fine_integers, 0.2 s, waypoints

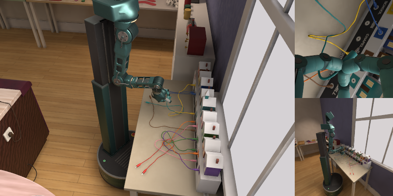R 282 181 179, 27 63 -73, 63 45 63, 1, tips 0 -10 137, 5 3 134, -9 5 138. Base. Camera 939 -867 1309, -47 57 -67, 77 64 2
28212,18133,17906,-11547,-26708,-11601,82,0,-1018,13722,472,273,13395,-909,525,13751,0,0,0

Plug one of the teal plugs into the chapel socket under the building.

31950,16919,17476,-16477,-24471,-11571,0,0,-230,13189,-46,-38,13006,176,-67,12924,7,0,2
